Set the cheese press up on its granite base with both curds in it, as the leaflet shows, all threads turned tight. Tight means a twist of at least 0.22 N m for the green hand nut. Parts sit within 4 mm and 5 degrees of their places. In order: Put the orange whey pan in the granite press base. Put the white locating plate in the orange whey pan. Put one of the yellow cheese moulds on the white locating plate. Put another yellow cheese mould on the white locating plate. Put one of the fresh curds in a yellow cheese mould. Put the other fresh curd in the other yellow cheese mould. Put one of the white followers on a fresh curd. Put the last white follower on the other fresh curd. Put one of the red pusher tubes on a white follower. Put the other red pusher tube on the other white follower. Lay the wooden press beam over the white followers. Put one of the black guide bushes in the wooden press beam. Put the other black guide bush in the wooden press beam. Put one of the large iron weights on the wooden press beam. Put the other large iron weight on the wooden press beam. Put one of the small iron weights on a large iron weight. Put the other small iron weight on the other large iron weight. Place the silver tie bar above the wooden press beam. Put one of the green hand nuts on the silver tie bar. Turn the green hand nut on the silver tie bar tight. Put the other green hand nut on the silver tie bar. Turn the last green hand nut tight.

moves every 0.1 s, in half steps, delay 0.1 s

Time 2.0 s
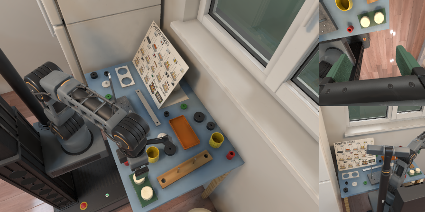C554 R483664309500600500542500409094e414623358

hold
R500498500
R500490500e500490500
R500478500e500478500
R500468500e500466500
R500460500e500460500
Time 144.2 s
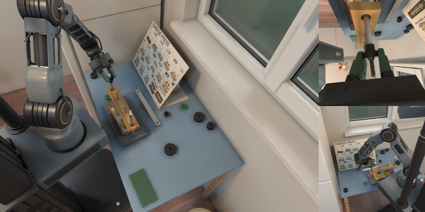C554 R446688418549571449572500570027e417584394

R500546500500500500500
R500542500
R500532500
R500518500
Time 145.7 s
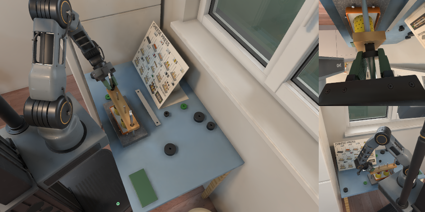C554 R446700418549571449572500570027e417590401

R500508500
R500506500
hold
hold
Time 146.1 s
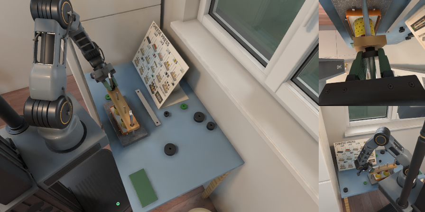C554 R446702418549571449572500570027e417592402

hold
R500500500500500500514
hold
hold
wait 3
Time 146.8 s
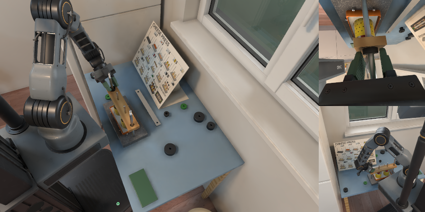C554 R446702418549571449572500570042e417592402

hold
hold
R500488500
R500468500
R499448497500506500500
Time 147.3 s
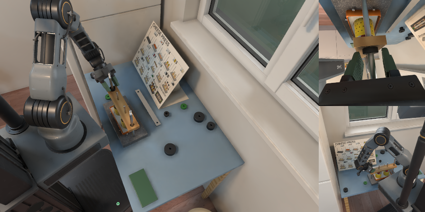C554 R446701418549571449572500570041e417591402

R500436496500514500500
R502430492500522500500
R506432485500528500500
R510434478500532500500
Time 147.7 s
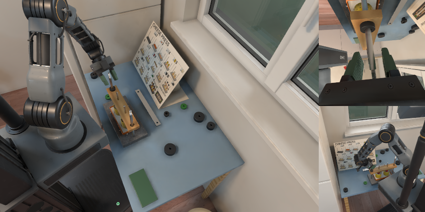C554 R446688417544571445578500563041e418584394

R515438474500536500500
R521442471497536501500
R528448467497538501500
R531456465500538500500
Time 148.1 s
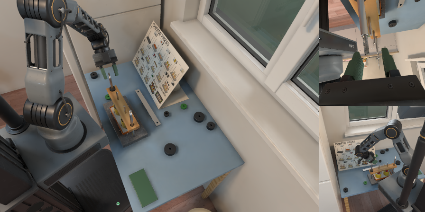C554 R449675412529571436591500541041e421579385

R535462462500538500500
R539470464498538499500
R542480466498538499500
R546488468500536500500
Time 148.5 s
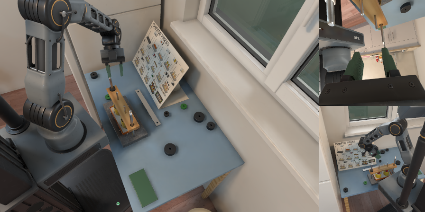C554 R457666404510571430599500514041e426576379

R549494470500536500500
R549500475498538499500
R549508479498538499500
R548514484500536500500
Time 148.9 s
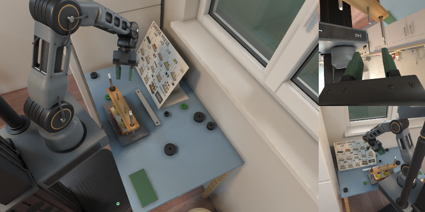C554 R468665397487571431598500482041e436578378

R548520488500536500500
R547524490500538500500
R546526492500536500500
R544530495500536500500
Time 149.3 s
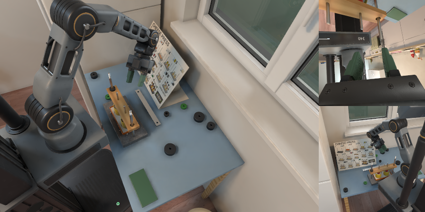C554 R477669395471571436591500459041e444582379

R544534500500536500500
R543536501500538500500
R542538503500538500500
R539542504500536500500
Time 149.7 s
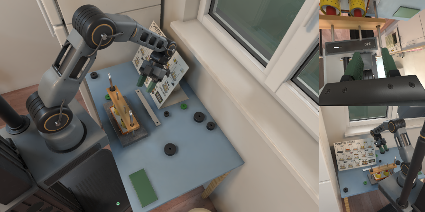C554 R487676395454571446576501435041e455590379

R539544508499536497500
R538546510499538497500
R536548509500538500500
R535552511502536501500
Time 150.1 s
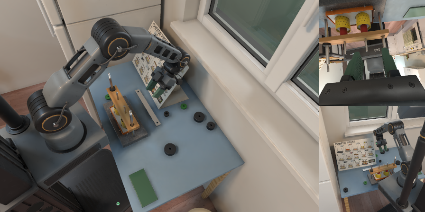C554 R496686397440571463552500415041e468603379

R536554514501536498500
R535558515501538498500
R533562514500538500500
R531566515500536500500
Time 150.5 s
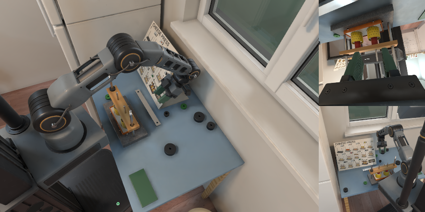C554 R503697399433571478530500405041e475613378

R529572519501536498500
R527580518501532498500
R524586514500524500500
R517582510500514500500
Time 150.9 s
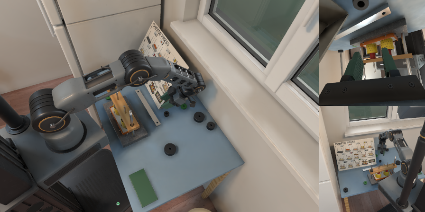C554 R510714403429570498503499400041e482633376

R508566507501506498500
R501542503
R500518500
hold
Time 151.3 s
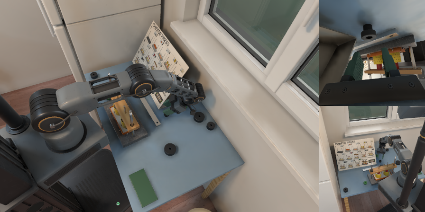C554 R511726404429571501498500400041e483641376

hold
hold
hold
R500518500
R500538500
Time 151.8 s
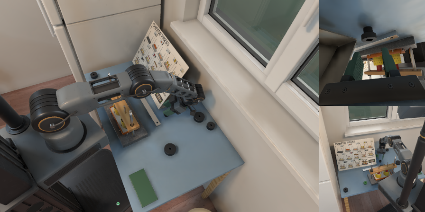C554 R511727404430571501498500400041e483643376

R500542500
R500532500
R500518500
hold
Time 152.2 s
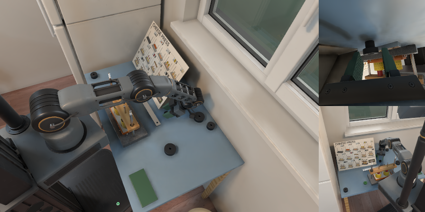C554 R511734404429571501499500400041e483649376

hold
hold
hold
R500500500500500500460
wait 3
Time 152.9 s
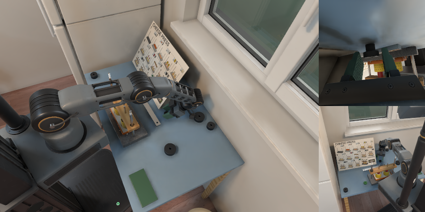C554 R511735404429571501499500400039e483650376

hold
hold
R499496497
R499480497
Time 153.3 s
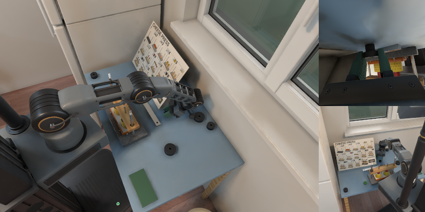C554 R511735404429571501499500400027e483650376

R499460490
R495440472
R491428451
R486422439
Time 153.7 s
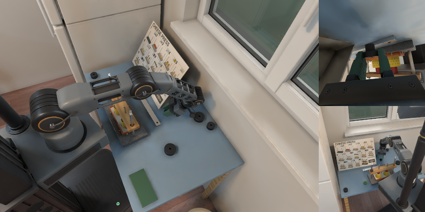C554 R511725400430571501498500400027e484634373

R482418435
R478418434
R475418435
R470418435
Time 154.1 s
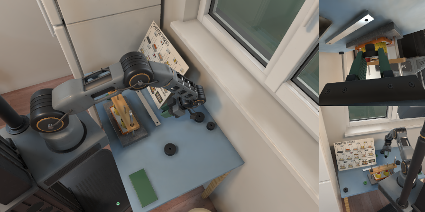C554 R507708386430571501498500400027e480614365

R466418439
R461418443
R459418447
R452418452
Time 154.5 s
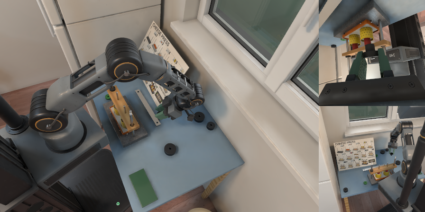C554 R500693375430571501498500400027e474600360

R445418459
R436420471
R430424481
R424436496
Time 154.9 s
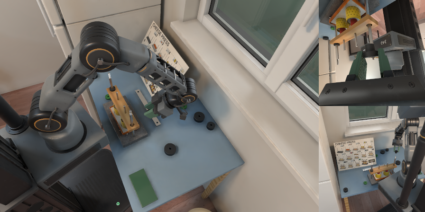C554 R489676366430571501498500400027e460585354

R422450511
R436476519
R458498517
R480504511
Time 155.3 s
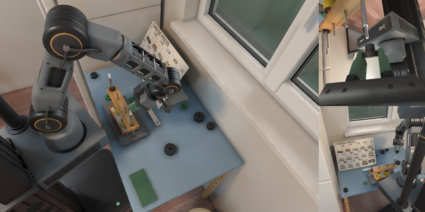C554 R472666368430571501499500400027e444575353

R494502503
hold
hold
R500514500
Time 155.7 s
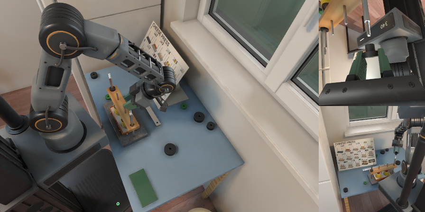C554 R471666368429571501499500400027e444574353

R498528499
R498532499
R498528499
R498532499
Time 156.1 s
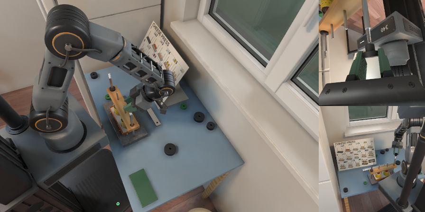C554 R471671368429571501499500400027e447576354

R500540500
R502540501
R502536501
R500540500
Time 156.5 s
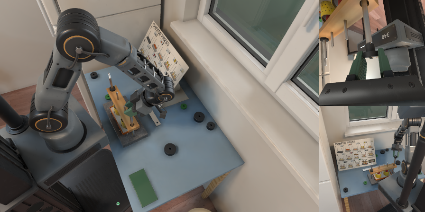C554 R471679368429571501499500400027e453580355

R500548500
R500552500
R500550500
R500546500
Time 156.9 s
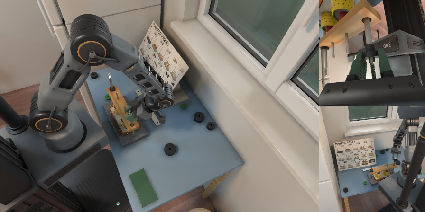C554 R470688368429571501499500400027e458584356

R502542501
R502532501
R500520500
R500510500
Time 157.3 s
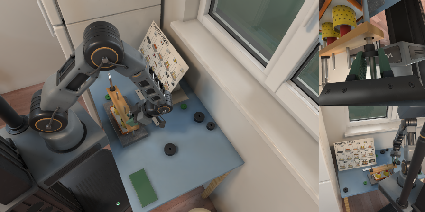C554 R470698368429571501499500400027e464589358

hold
hold
hold
R500500500
R500504500
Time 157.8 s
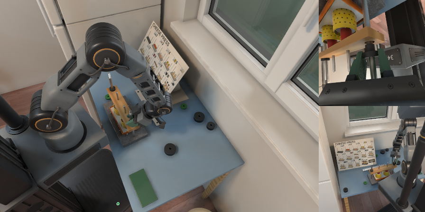C554 R470699368429571501499500400027e465589358

R500506500
R500508500
R500510500
R500510500
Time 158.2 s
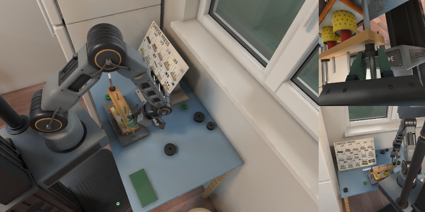C554 R470700368429571501499500400027e465590358

R500508500
R500506500
hold
hold
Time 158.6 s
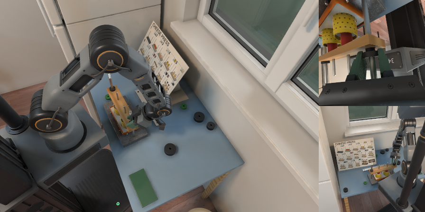C554 R470702368429571501499500400027e466591358

hold
R500500500500500500514
hold
hold
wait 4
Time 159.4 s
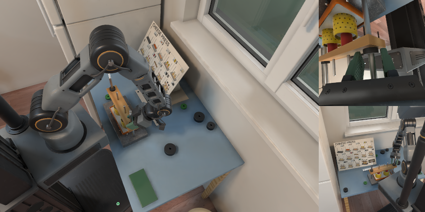C554 R470702368429571501499500400041e466591358

hold
R500488500
R500468500
R504462500501500498500
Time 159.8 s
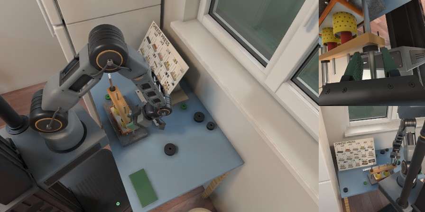C554 R470700368429571501499500400041e466591358

R516472500500498496500
R538494498500492488500
R563516499500486479500
R578534496501482473500
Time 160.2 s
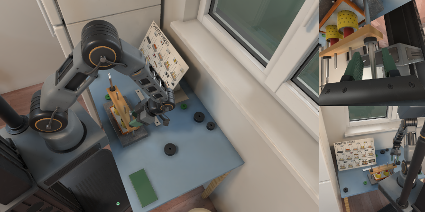C554 R478697368436577498504500400041e463588358

R582540494503480470500
R579542490504478468500
R575542490504478468500
R571546488505478466500
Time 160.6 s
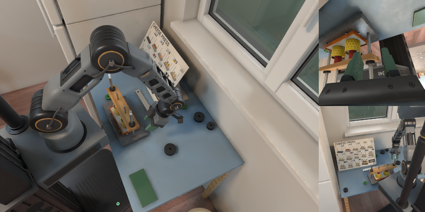C554 R493704367453588492518501402041e467592359

R569548484507480467500
R566550480510478466500
R562552476510478466500
R555558472512480467500
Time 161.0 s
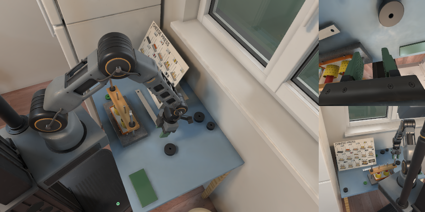C554 R507715363476597492533501406041e471596358

R550564464512480470500
R536562461512482475500
R519550463509486480500
R506532473505490487500
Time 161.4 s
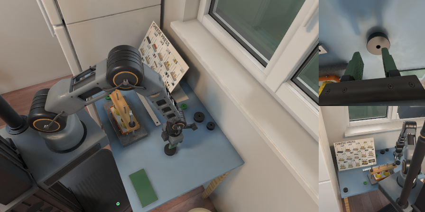C554 R517728355497600499547501412041e477604351

R501514487
R499504497
hold
hold
R500500500501500498537
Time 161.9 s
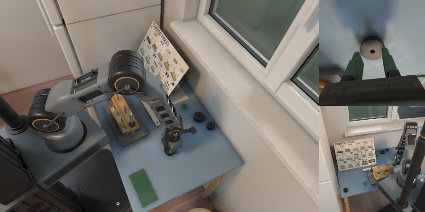C554 R517730354499600500549500413041e478605350

hold
hold
hold
hold
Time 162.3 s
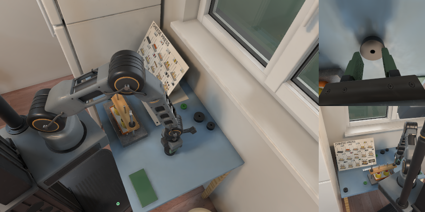C554 R517730354500600501549500413043e478605350

hold
hold
hold
hold
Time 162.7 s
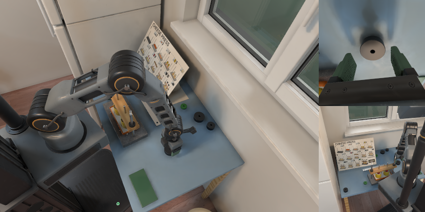C554 R517730354500600501549500413078e478605350

hold
R500506500
R501518498
R501530498
R501536498
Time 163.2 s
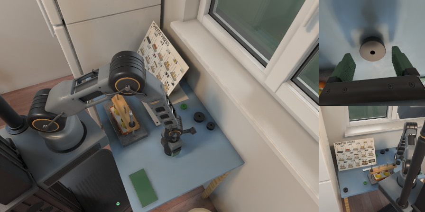C554 R517732353500600501549500413078e479606350

R501532498
R500526500
R500516500
hold
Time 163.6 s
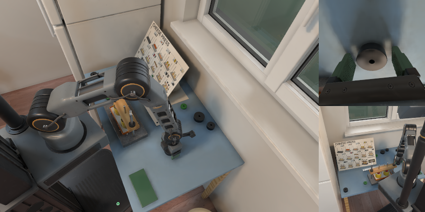C554 R517739353500600501549501413078e482612350

R500502500
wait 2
R500500500500500500460
R500500500500500500460
R500500500500500500460
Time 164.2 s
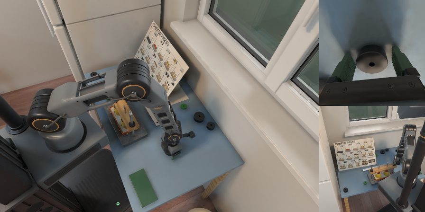C554 R517740353500600501549500413078e482612350

hold
R500500500500500500460
R500500500500500500460
R500500500500500500490
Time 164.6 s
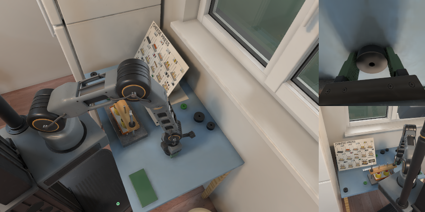C554 R517740353500600501549500413058e482612350

R500500500500500500490
R500488500500500500490
R500468500500496500500
R499440502500488500500
R496414507500476500500
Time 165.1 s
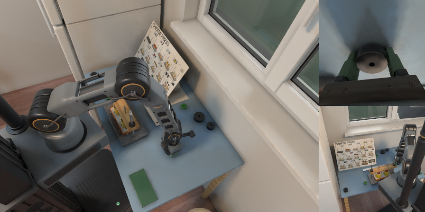C554 R517737353500600500550500413058e481610350

R489404515500468500500
R483404522500464500500
R474414529500464500500
R467424534500464500500
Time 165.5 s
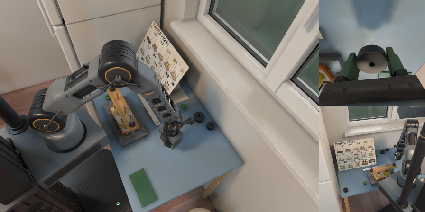C554 R515719356500600501567500426058e471595351

R459434539499462502500
R454444540499462502500
R451452541500464500500
R448454542502464501500
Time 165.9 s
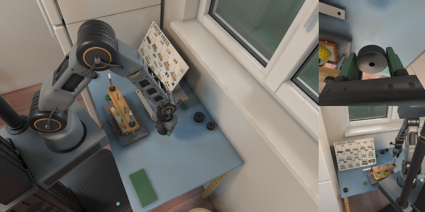C554 R507704364500600500585500447058e459584355

R447458544502464501500
R445464544500464500500
R443468543500462500500
R443468543502462501500
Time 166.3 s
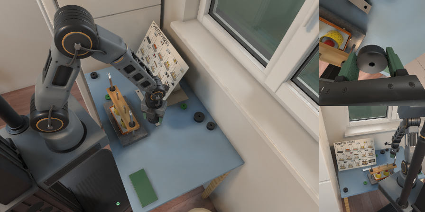C554 R494695374500600500597500475058e445576358

R442470545502464501500
R440474544500464500500
R437476547500464500500
R437476547499464502500
